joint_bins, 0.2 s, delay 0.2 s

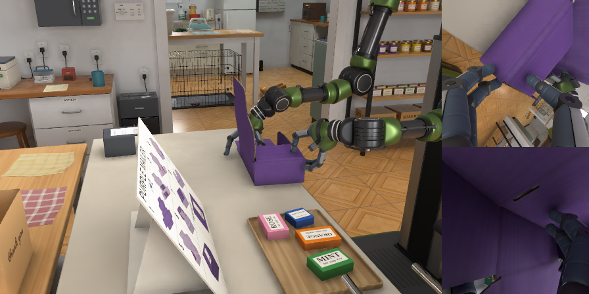R joints -10 10 80 -18 -40 -105, 666 -84 24, 42 48 -77, -75 66 1, 98, tips 0 -59 146, 12 58 145, -12 55 147. L joints 10 -4 98 79 -65 106, 541 117 86, 33 -58 -74, 52 -54 66, 41, tips 0 25 144, 12 -39 147, -12 -28 146. Torso joints 612. Base. Camera 1018 1158 545, -20 -91 -36, -98 22 -1

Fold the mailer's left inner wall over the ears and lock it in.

128 128 128 128 128 128 198 128 128 128 128 128 128 128 128 128 112 145 125 83 106 159 87 128 133 129 128 128 128 128 122 129 128 128 128 128
